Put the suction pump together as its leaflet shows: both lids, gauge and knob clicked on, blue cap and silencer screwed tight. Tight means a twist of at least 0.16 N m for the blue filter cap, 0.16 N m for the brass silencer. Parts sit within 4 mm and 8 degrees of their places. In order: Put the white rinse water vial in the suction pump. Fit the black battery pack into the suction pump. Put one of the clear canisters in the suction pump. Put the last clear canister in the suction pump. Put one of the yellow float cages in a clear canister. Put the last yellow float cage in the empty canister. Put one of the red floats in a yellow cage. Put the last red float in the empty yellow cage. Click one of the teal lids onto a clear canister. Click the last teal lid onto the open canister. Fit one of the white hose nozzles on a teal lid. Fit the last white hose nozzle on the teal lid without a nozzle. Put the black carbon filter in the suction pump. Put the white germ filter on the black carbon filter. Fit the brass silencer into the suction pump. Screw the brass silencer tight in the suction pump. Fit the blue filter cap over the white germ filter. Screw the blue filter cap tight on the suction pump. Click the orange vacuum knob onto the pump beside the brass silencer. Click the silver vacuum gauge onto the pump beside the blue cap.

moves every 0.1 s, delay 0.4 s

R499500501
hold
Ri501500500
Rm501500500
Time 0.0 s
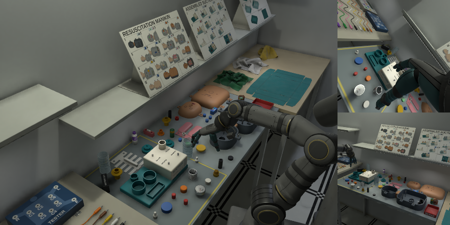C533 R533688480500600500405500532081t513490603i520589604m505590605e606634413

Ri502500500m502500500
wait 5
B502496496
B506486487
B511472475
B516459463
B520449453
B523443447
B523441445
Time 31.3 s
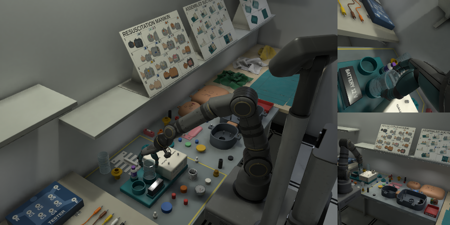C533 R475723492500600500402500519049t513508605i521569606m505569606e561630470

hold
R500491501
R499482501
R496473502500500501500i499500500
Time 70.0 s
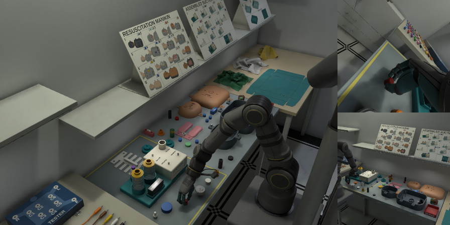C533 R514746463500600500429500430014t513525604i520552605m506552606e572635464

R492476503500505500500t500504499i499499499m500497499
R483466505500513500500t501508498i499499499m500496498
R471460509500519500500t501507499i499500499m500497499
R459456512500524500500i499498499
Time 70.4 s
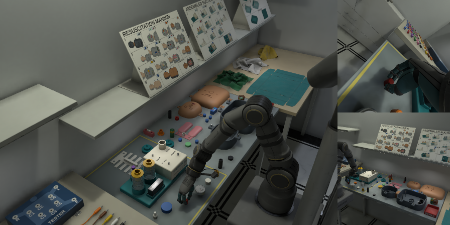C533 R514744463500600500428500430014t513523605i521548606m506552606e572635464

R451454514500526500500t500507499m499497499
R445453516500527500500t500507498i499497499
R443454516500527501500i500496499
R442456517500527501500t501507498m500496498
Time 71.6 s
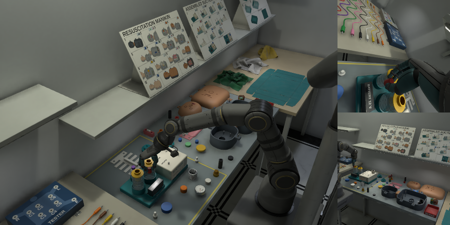C533 R471708475501600500400501501011t513526604i520548605m505550605e568636454

R494513503t500507498i499497499m500496498
R498510502500502500500
hold
hold
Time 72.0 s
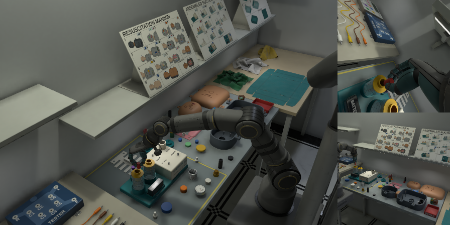C533 R464708477500600500401500517011t513526604i520548605m505550605e562639451

hold
hold
R500500499502500501500
R499501497503500501500e500501492
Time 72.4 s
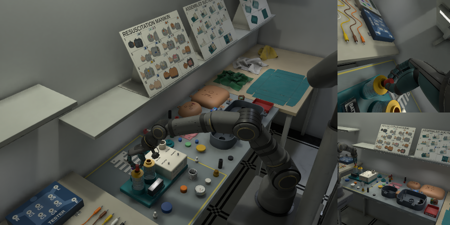C533 R464710477500600500402500519011t513525604i520548605m505550605e561640451

R499504497503500501500e499501492
R499506499e498502494
R500507500
R501507501t500506499i500498500m500497499
R501506501t500502500i500499500m500499500
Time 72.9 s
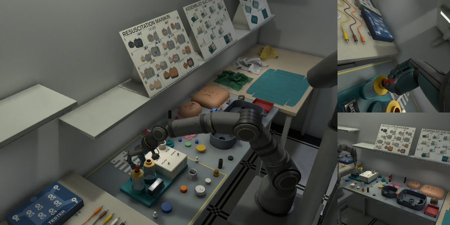C533 R463711476499600502402499519011t513525604i520548605m505550605e561640449

R500506501t500499500i500501500m500501500
R500504501t500499500m500501500
Rt500498500i500502500m500502500
Rt500498500i500503500m500503500
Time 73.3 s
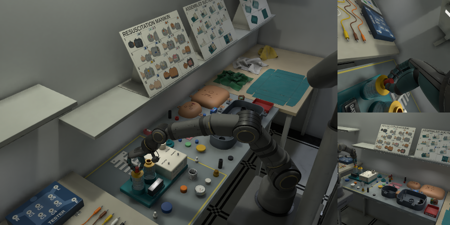C533 R463713476499600503402499519012t513525604i520549605m506551605e560641449

Rt500495500i500508500m500507500
Rt500495500i500509500m500508500
hold
Ri500504500
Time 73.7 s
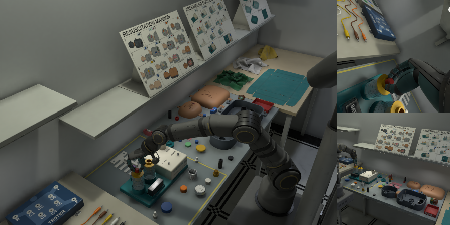C533 R463714476499600503402498519016t512523605i520551605m506553605e560641449

hold
R501496502t500496500i500504500m500504500
R502489504t500491500i500509500m500509500
R508483515500502500500
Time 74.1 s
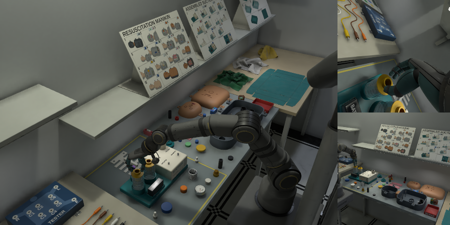C533 R463714476499600503402499519029t512518604i520560605m506561605e560641449

R516481532500506500500i500506500
R525485549499509500500
R531491561499509500500
R534497567499509500500
R534500570499508500500
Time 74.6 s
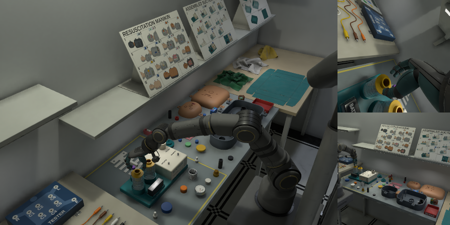C533 R464711478499600503402498520045t512511605i520568605m506569606e562640450

R534504570499508500500
R533507571500508500500
R532511571500507500500
R530516570500507500500
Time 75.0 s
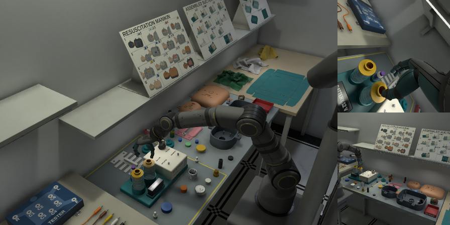C533 R473708496499600502404499529047t512510604i520570605m506570606e566637456

R528521570499507500500
R525527568499507500500e489520533
R522533567499508500500
R519539564500508500500
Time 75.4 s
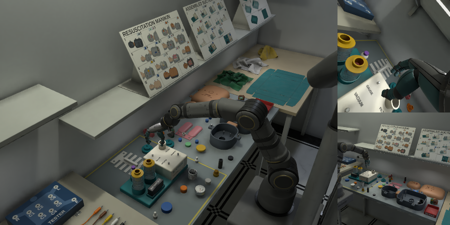C533 R484711519499600502407499537047t512510604i520570605m506570606e566639465

R516543560500507500500
R513545554500506500500
R509541545500505500500
R506533532
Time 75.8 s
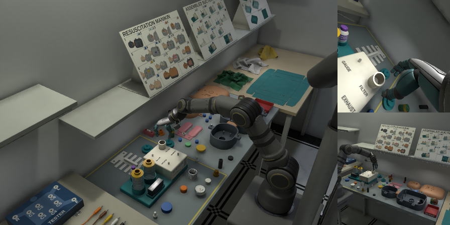C533 R491719540500600500410500544047t512510604i520570605m506570606e563646476

R503522520
hold
hold
R500501501
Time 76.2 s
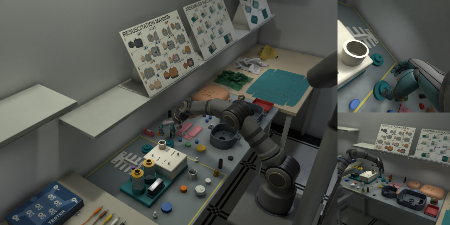C533 R495733556500600500413500550047t512509604i520570605m506570606e560657487

hold
hold
hold
hold
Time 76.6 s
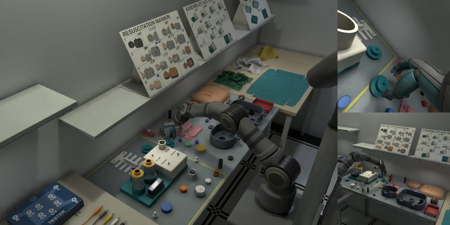C533 R496737560500600500414500551047t512509604i520570605m506570606e560659489

R500499499
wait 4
R501504500
R501509500
R501518500
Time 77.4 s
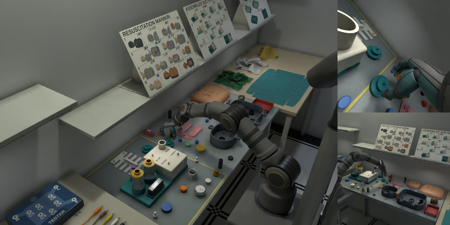C533 R496737560500600500414500551047t512509604i520570605m506570606e560659489

R501523500t501504500i500497500m500497500
R501521500t501507500i500495500m500495500
R501515501i500495500m500495500
Rt500505500i500495500m500494500
Rt500504500i500495500m500494500
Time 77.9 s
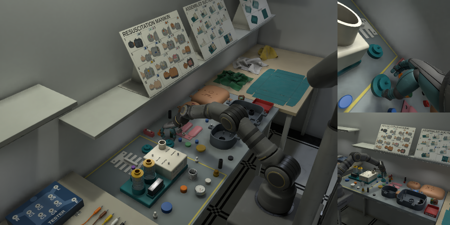C533 R496741560500600500414500551046t512510604i520569605m506569606e559661490

Rt500504500i500495500m500494500
Rt500499500i500495500m500499500
Rt500503499i500499500m500498499
Rt501511498i499496499m500495498
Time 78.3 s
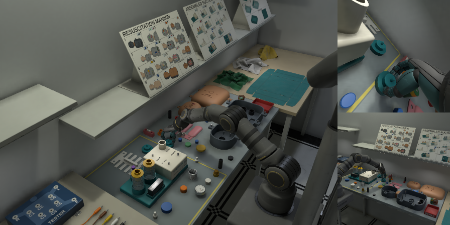C533 R496745560500600500414500551033t513517605i520563605m506562606e559662491

R500494500t501518496i499494498m499492497
R500484499i499493498
R498467496t501517496i499492498m500491497
R496450490
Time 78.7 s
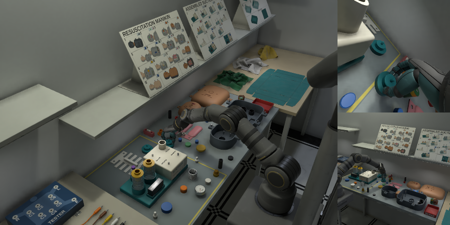C533 R496745560500600500414500551030t513518604i520560605m506560605e559662491

R493437482
R490433473t501517496i499491499
R487435464t501518495i499491498m499491497
R485441455
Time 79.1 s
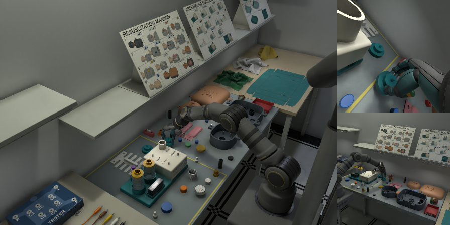C533 R496737559500600501414500551029t513519604i520560605m505560605e560659488

R483449447
R481457440
R480467435499500500500e506478457
R479475431
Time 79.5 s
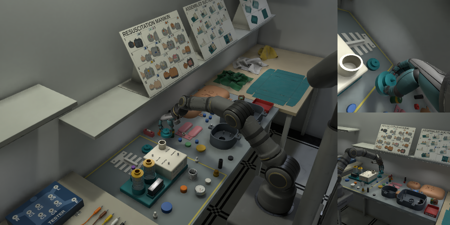C533 R492717549500600501414499551028t512519604i521560605m505560605e561648478

R479483429
R479489427
R479494427
R479500428
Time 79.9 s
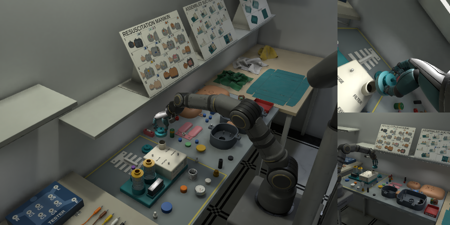C533 R486705529500600500414499551028t512519604i521560605m505560605e564640465

R482507436
R486515449
R491521467
R495523482
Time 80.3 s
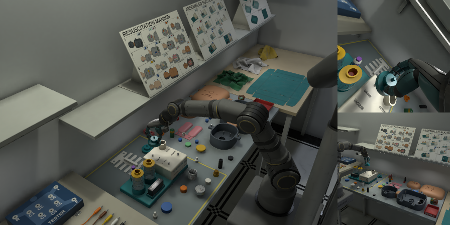C533 R479703506500600500414500551028t512519604i521560605m505560605e566637453

R498519493
hold
R500506500
hold
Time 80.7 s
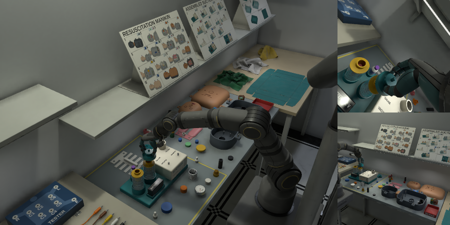C533 R475708493500600500414500551028t512519604i521560605m505560605e565637448

hold
hold
hold
hold
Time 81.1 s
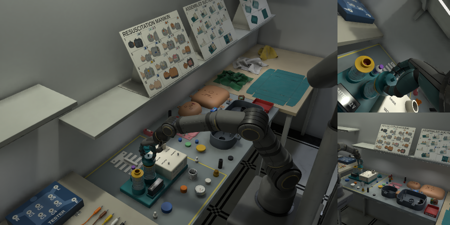C533 R475711492500600500414500551028t512519604i521560605m505560605e564638447

R501499502
hold
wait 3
R500501501500500501500
R500502500500500503500t502518495i498490498m501491498
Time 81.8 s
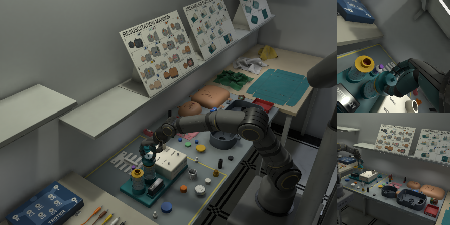C533 R475711492500600500414500551028t512519604i521560605m505560605e564638448

R501505500
R501508500
R501512501
R500514501
R500514501
R500513500
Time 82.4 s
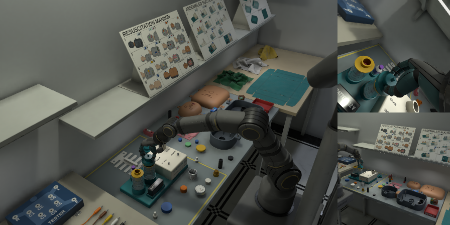C533 R475712492497600500414498551028t513519604i520560605m506560605e565637448

R501511501
R501513501
hold
hold
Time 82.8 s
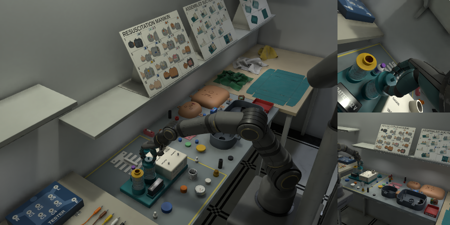C533 R475716492497600500414497551028t513519604i520560605m506560605e564638448

R500507501
R500501501
R500497501
R500494501
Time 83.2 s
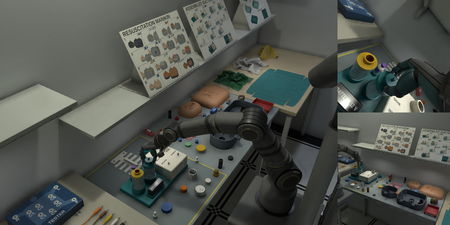C533 R475716492496600500414497551028t513519604i520560605m506560605e563638448

R501494501
hold
Ri499491498m499490497
hold
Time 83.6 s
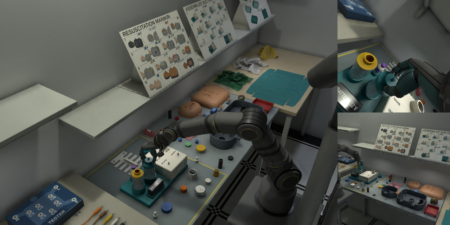C533 R475716492497600500414498551028t513519604i520560605m506560605e564638448

hold
R500500500t501509498i499496499m500495498
R500501500t499500500i499500500m501500500
Rt500499500i500501500m501501500
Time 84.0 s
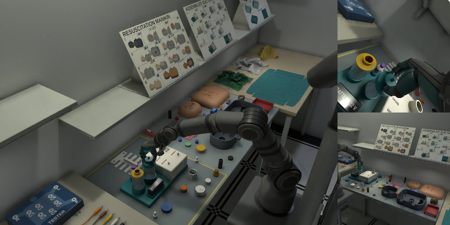C533 R475715492497600500414498551028t513519604i520560605m505559605e564638448

Rt500499500i500502500m500502500
Rt500499500i500502500m500502500
Rt500498500i500503500m500503500
Rt500492500i500507500m500508500
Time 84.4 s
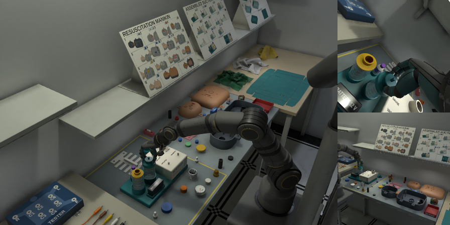C533 R475715492497600500414498551032t513517604i520561605m506561606e564638448

R500500501t500493500
Rt500495500
hold
R501495501
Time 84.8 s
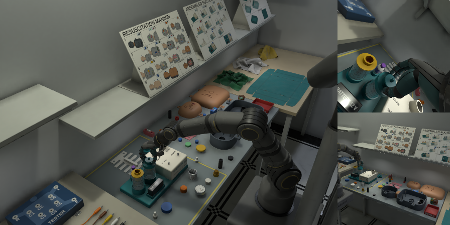C533 R475715492497600500414498551038t513514604i520565605m506565606e564638448

R501487501
R500479502
R500475505
R498479515500501499500
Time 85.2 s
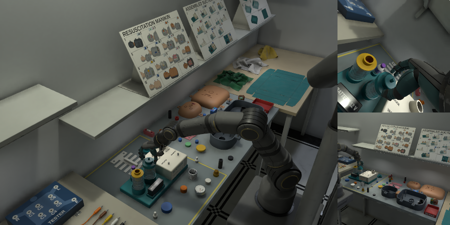C533 R475715492497600500414498551048t512509604i520569605m505570606e564638448

R496490531499503499500
R493503546
R491514558500503499500
R489521563500503499500
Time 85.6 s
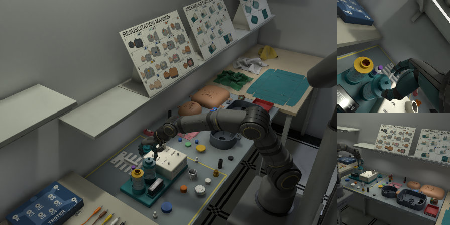C533 R475708493497600500414498551048t512509604i520569605m505570606e566637448

R490525565
R490529565500503500500
R492531565500503500500e475539539
R493535563
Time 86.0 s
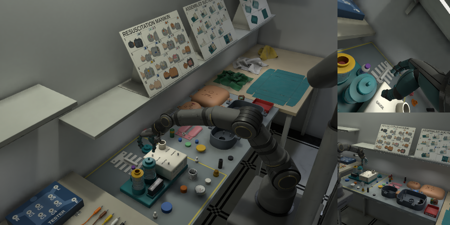C533 R472711509499600500416499554048t512509604i520569605m505570606e559642456

R495538561500502500500
R497541556500502500500
R499541550
R501537540501502500500
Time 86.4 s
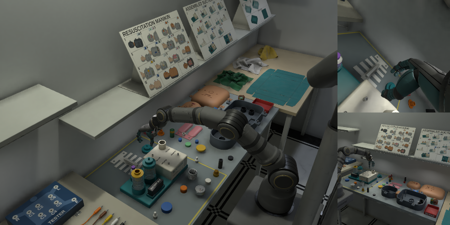C533 R469720529500600499417500556048t512509604i520569605m505570606e551654468

R501529529
R501519517501501501500
R501510509
R500504503500500501500
